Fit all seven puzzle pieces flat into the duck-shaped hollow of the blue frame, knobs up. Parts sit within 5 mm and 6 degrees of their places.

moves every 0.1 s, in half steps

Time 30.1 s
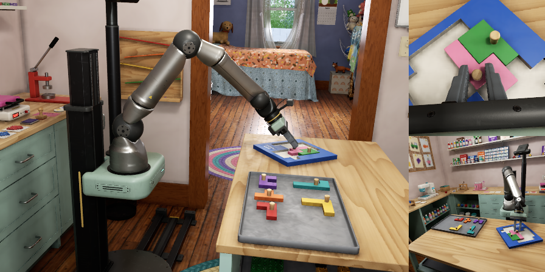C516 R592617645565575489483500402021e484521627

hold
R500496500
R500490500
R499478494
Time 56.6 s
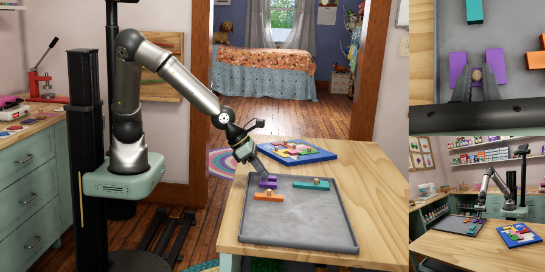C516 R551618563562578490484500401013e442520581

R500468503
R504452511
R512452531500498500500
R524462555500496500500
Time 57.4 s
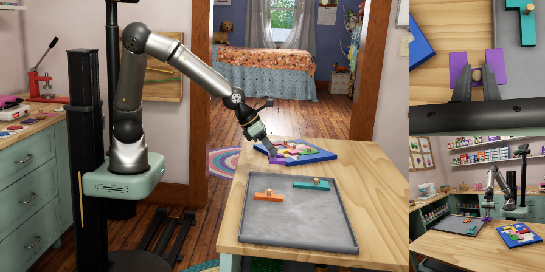C516 R562606588563578496494500400013e446515591

R542500601500478500500e541506505
R544500602500476500500e543510499
R542500601500478500500e546512499
R541500603500478500500e549516501
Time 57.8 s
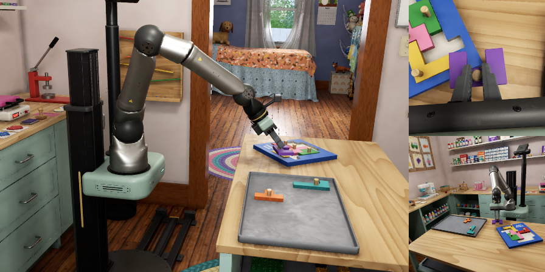C516 R572606611562578507511500401013e456517592

R542500601500476500500
R542500601500476500500
R541502603500478500500
R541502603501478498500
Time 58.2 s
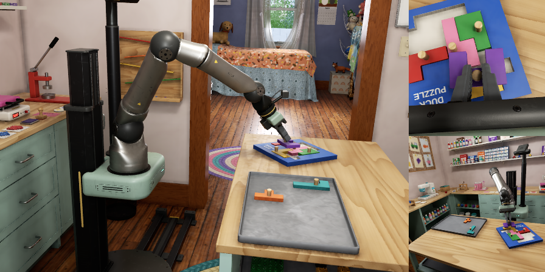C516 R581607634560578517528500404013e468521594

R542504601501482498500
R542506598500486500500e563526526
R534506585500490500500
R528504566500494500500
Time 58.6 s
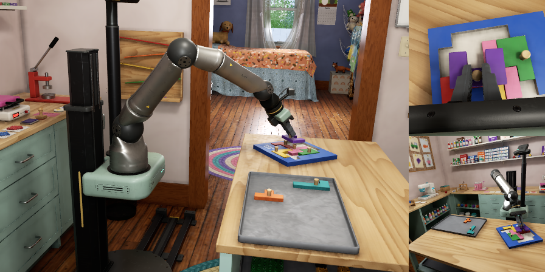C516 R589608654558578524538500407013e481526599

R520502547500496500500
R513502532
R509500519
R504500511
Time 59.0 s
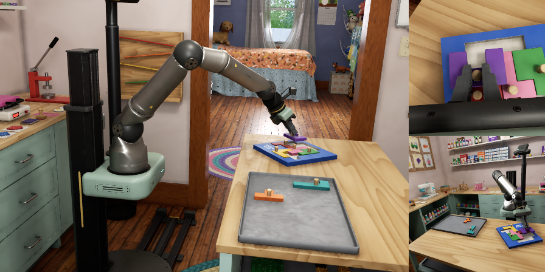C516 R592608660557578524539500408013e486528603

R502500504
hold
hold
hold
R499504502500496500500
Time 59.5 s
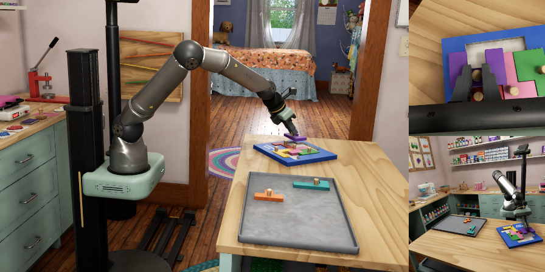C516 R592608661557578524539500408013e486528604

R498510503500494500500
R499516502501496498500
R499520502501496498500
R499520502
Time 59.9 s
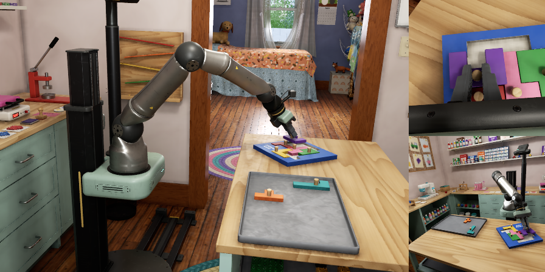C516 R592612661557578527542500409013e488530602

R500514500
R500510500
R500510500
R500510500
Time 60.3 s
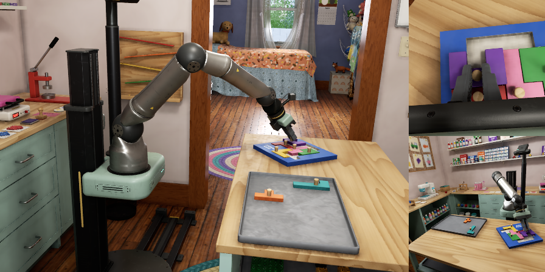C516 R592615661557578527543500410013e488530603

R500510500
R500512500
R500512500
R498508499
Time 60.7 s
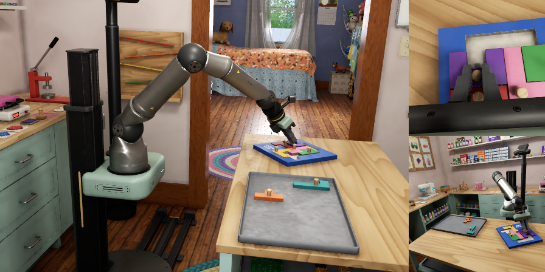C516 R592617661557578527543500410013e489531604

R497504500
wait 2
R500500500
hold
R500500500500500500510
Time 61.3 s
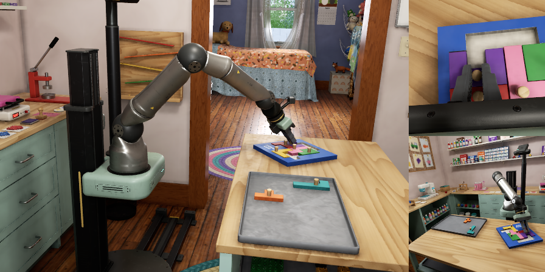C516 R592618661557578527543500410013e489531604

R500500500500500500508
hold
hold
hold
R500494500
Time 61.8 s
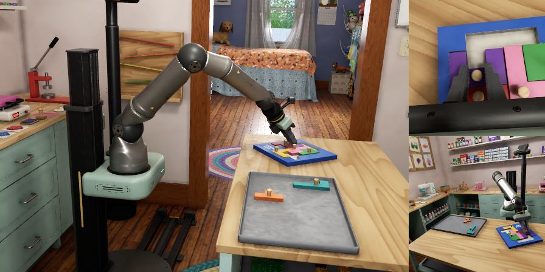C516 R592618661557578527543500410021e489531604

R500484497
R499468492
R494456481e480494473
R484456454
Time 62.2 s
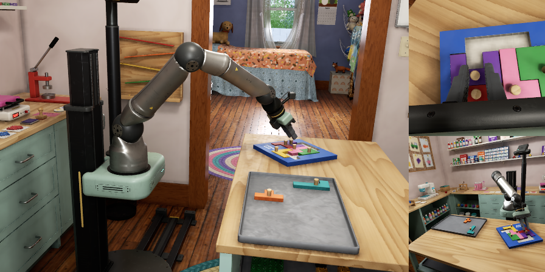C516 R591611659557578527543500409021e486529601

R476468425500502500500
R470484406500504500500
R468496399500506500519
R467500396500508500500e446500445
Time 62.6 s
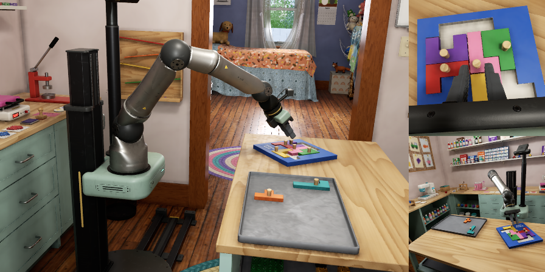C516 R585607640558578525540500408026e475527590

R467500396500508500500
R468500395500510500500
R467500396500510500500
R467502396500510503500
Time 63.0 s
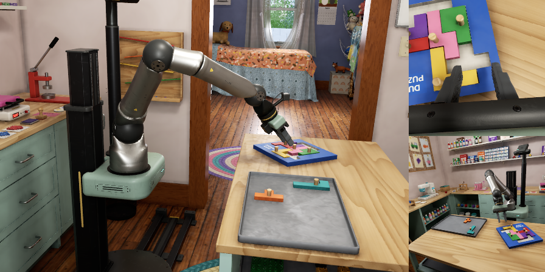C516 R578607617560578521533500406040e463527579

R467502393502510501500
R467500396500510500500e446514455
R467500396500510500500e447516458
R467502396500510500500e449518462
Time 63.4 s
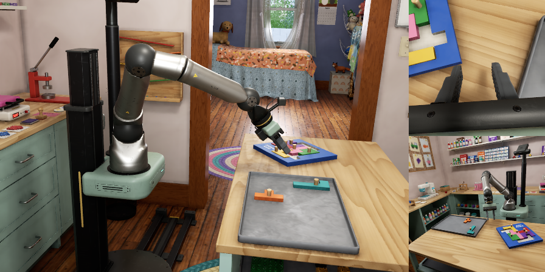C516 R570607593561578516526500403040e451530569

R466500395500512500500e449520465
R467500396500512500500e452524467
R468504395500510500500
R468508395500510500500
